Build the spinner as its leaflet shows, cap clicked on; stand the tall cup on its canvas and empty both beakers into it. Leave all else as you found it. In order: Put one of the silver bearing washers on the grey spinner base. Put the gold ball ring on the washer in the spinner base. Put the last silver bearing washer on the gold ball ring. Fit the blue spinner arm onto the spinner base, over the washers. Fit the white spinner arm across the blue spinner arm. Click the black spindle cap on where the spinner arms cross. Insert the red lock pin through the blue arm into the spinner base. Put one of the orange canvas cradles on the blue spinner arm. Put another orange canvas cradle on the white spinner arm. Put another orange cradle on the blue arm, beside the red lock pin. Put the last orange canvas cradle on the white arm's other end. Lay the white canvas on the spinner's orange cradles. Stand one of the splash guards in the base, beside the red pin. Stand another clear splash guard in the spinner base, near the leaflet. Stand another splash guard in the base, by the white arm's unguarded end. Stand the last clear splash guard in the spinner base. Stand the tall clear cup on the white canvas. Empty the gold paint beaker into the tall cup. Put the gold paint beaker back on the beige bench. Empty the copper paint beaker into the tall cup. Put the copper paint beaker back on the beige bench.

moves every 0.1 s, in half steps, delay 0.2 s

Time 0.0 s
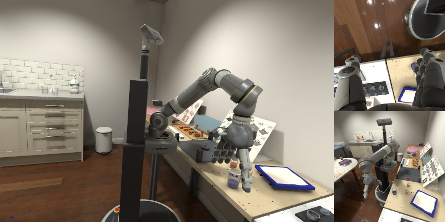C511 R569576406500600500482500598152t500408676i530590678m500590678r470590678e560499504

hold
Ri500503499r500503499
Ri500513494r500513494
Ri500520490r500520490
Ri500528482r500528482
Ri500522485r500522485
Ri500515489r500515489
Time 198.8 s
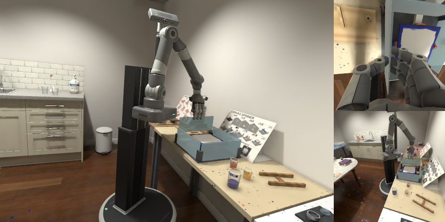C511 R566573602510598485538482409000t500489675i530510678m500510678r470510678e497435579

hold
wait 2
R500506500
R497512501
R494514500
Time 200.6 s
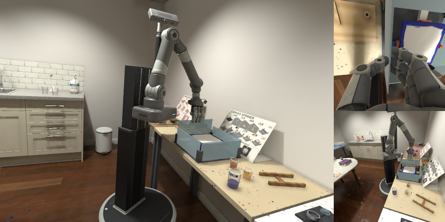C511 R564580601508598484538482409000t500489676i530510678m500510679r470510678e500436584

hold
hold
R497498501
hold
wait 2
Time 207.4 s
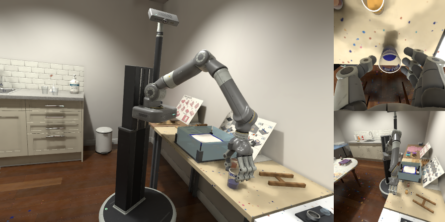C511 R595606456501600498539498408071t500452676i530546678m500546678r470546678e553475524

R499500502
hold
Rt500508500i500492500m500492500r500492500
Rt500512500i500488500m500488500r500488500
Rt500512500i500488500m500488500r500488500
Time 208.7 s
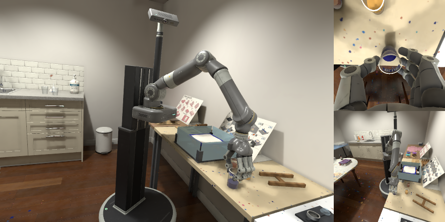C511 R595606457501600498539497408050t500465675i530530677m500539678r470531677e553475524

hold
Rt500509498i500498500
R500490500r500499500
R500474500
R500454500
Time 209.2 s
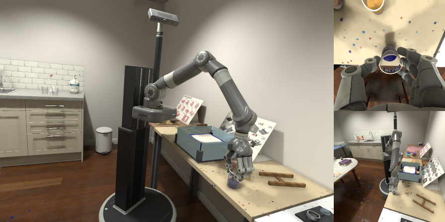C511 R595605456501600498539497408050t500465675i530527677m500539678r470528676e553475524

R500436500
R500420500
R499408502
R497406512
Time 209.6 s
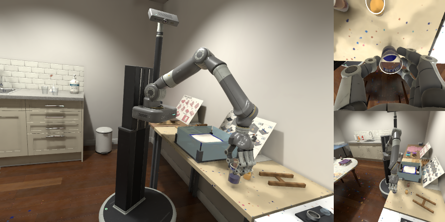C511 R595592456501600497539497408050t500466675i530527677m500539679r470528676e549468528

R495410528t500509498m500486497
R495424550502498501500
R493444572502496501500
R490468589
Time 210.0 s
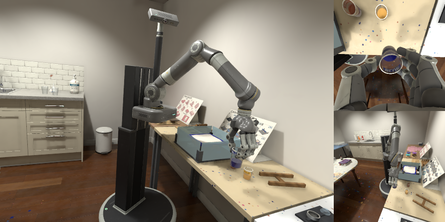C511 R594572462502600497540497408050t500466675i530527677m500539678r470528676e542458536

R490486595499496502500
R491496598499494502500
R491498598502494501500
R489500597502496501500
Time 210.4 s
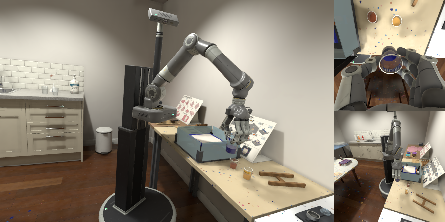C511 R592568480502600497542496410050t500466675i530527677m500539678r470528676e533448548

R489500597502496501500
R490500600502496501500
R489500597501496503500
R489500597501494503500
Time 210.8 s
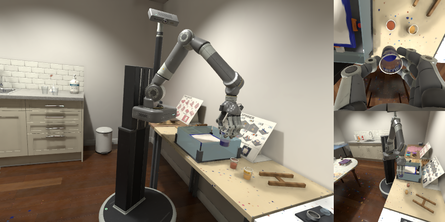C511 R589568504502600497546497411050t500466675i530527677m500539678r470528676e525442557

R489500597
R489498597502496501500
R489498597502494501500
R491500598
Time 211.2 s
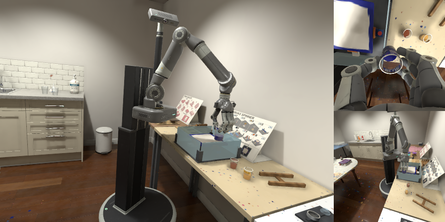C511 R587568526501600498549497413050t500466675i530527677m500539678r470528676e516439563

R489500597500496500500
R489500597500494500500
R489500597
R490512591502496501500
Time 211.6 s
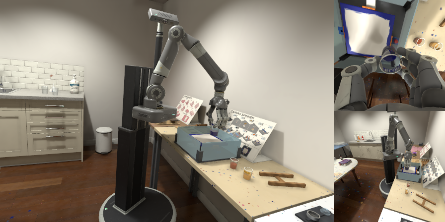C511 R585568545502600497552497414050t500466675i530527677m500539678r470528676e509436566

R491530581502496501500
R494546558
R498554527e539510522
R499548504
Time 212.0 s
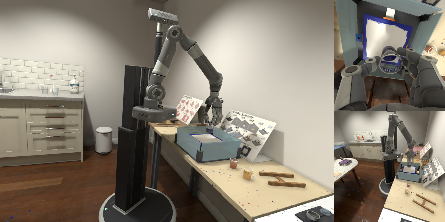C511 R582574564501600497554497416050t500466675i530527677m500539678r470528676e510437570

R501534498
R501522498
R498518499
R498512499
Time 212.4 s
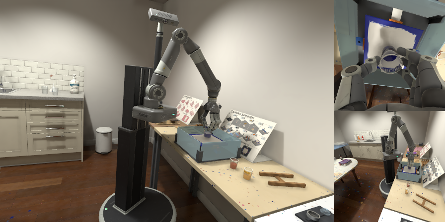C511 R582583565501600498554498416050t500466675i530527677m500539678r470528676e517439573

hold
R500502500t500504499m500492499
Rt500501500m500500501
Rt500498500i500502500m500502500r500502500
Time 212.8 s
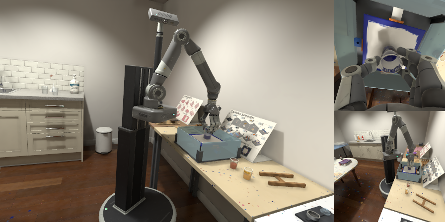C511 R582584565501600498554497416050t500465675i530527677m500539678r470528676e518439573

Rt500497500i500503500m500503500r500503500
Rt500496500i500505500m500504499r500505500
Rt500492500i500512500m500507499r500511500
Rt500490500i500514501r500513501
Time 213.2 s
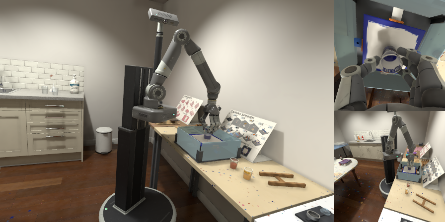C511 R582584565501600498554497416056t500463675i530530677m500542679r470530676e518439573

Ri500512501m500502500r500512501
Rm500499500r500507501
hold
Rt500499501
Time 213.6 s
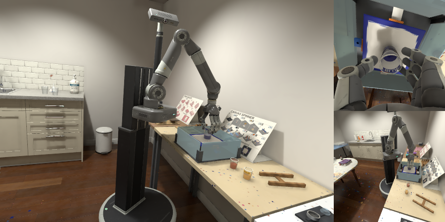C511 R582584565501600498554498416069t500454675i530543678m500546678r470543677e518439573

Ri500501500
Rr500501500
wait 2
R500480500
R500460500
R498450499
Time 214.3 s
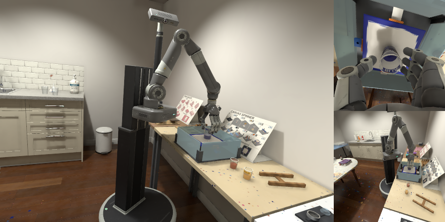C511 R582584565501600498554498416070t500453676i530545678m500546678r470545678e517439573

R498450499
R500456500
R500466500
R500480500
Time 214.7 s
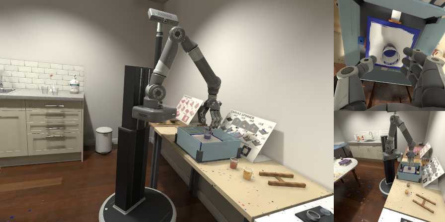C511 R582572565502600498554497416070t500453676i530545678m500546678r470545678e508436570

hold
hold
hold
Ri500501500r500501501
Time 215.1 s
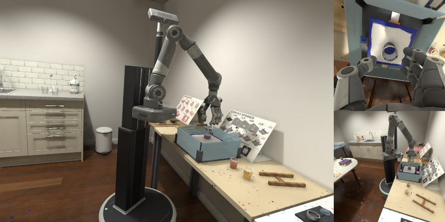C511 R582570565502600498554497416070t500453676i530545678m500546678r470545678e507436570

Rt500493502i500511502m500506502r500513502
Rt500478504i500534501m500521503r500535501
Rt500464502i500565488m500533502r500555494
Rt500462498i500558485m500533499r500557484
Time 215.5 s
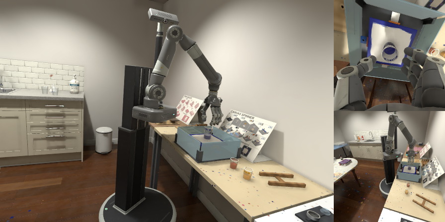C511 R582570565501600498554497416083t500446678i530557680m500553680r470558680e507436570

Rt500475497i500540484m500526497r500541482
Ri500521486
Rt500492497i500513490r500512491
Rt500495498r500508494
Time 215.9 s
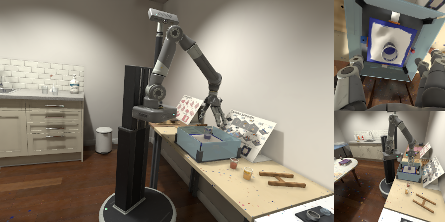C511 R582570565501600498554497416152t500412677i530617664m500589679r470615664e507436570

R502500494501498498500t500501499m500496500r500507495
R510502474504496495500t500511500m500488500
R520506450508494490500t500512500
R526508435512494487500t500511499m500490499
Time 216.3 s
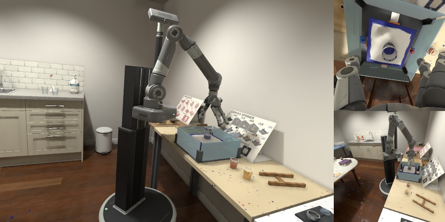C511 R584570562504600500556498417144t500415677i530625657m500582679r470625657e507436569

R529508428512494486500t500508499m500490499
R530506424512492486500t500507500m500489500
R531506422512492486500t500506500m500488500
R531508422512492486500t500506500m500488500
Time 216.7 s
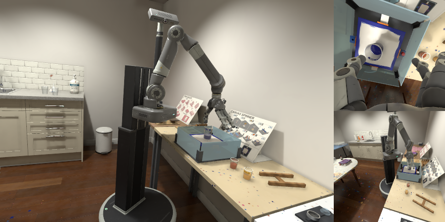C511 R591572546513599510560500420121t500425676i530625657m500569678r470625657e512437565

R532508425513492484500t500507500m500489500
R532508426513492484500t500508500m500488500
R530508424513492484500t500508500m500488500
R530508426512494486500t500509500m500488500
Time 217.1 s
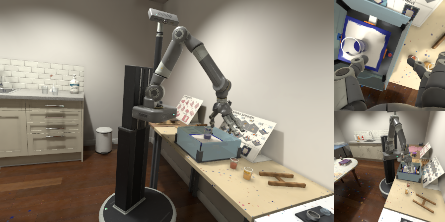C511 R598574530523595521565501424100t500432676i530625657m500555678r470625657e520440556

R530508424512494486500t500509500m500488500e542530448
R532508426515492484500t500509500m500490500
R532510425515492484500t500509500m500495500
R530510424513492484500t500510500m500496500
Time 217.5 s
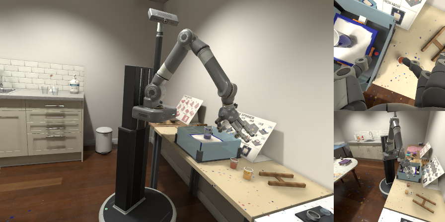C511 R605575513531589532570501429077t500442676i530625657m500542678r470625657e530447544

R530508426512494486500t500509500m500498500
R530508426512494486500t500511500
R532512425513492484500t500500499m500497500
R532518426513494484500t500503499i500498501m500492498r500498501
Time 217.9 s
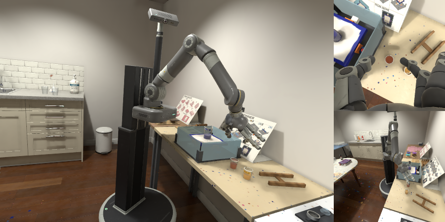C511 R612577499537583541574500432066t500451676i530625657m500540678r470625657e537457529

R528526429512494486500t500505500i500500499m500500499r500500499
R524536441512494487500t500505500i500501499m500502500r500501499
R522546451509496488500t500505500
R517552464506498491500t500502500i500500501m500497500r500500501
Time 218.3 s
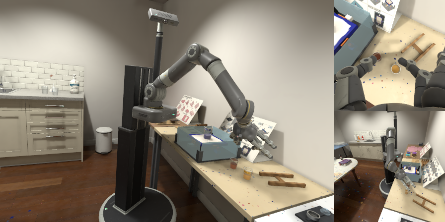C511 R618582484542575551578499437059t500455676i530624657m500537677r470624657e541472512

R512552477504500495500t500502500i500499501m500501500r500500501
R506554485501500496500
R504556491e513540484
R501552496i500503497e515534489
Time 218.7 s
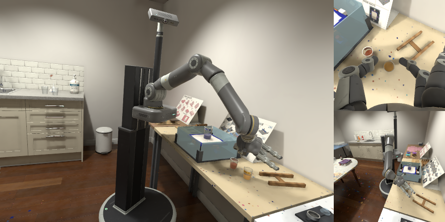C511 R621594478545571555579498438057t500457676i530623659m500538678r470624658e544485503

R502544501
R499526502
hold
R498500499500500500500
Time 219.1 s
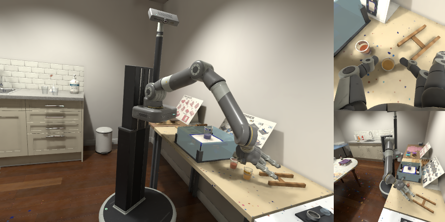C511 R621603477545571555579498438058t500458676i530622660m500539678r470624657e546491501

R500500500
R500500500
hold
hold
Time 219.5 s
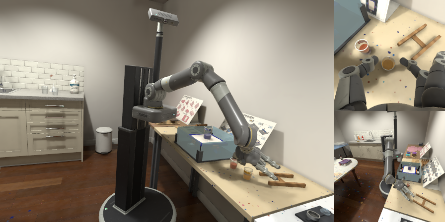C511 R621603477545571555579498438058t500458676i530622660m500539678r470624657e546491501

R499514497
R497528497
R497534497
R499530497
R500530500
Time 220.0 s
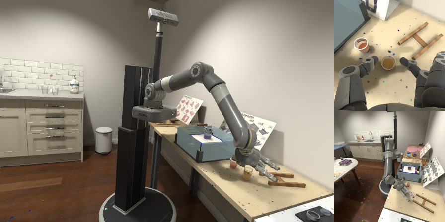C511 R621608477545571555579498438058t500458676i530622660m500539678r470625657e546494499

R500526500
R500516500
hold
R500500500
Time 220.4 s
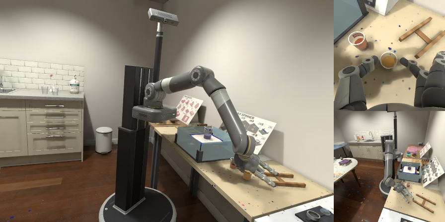C511 R621613477545571555579498438058t500458676i530622660m500539678r470625657e547498498

Rt500504500i500503497m500496501
Rt500512500m500489501
Rt500512500m500488500
Rt500512500i500503497m500489500
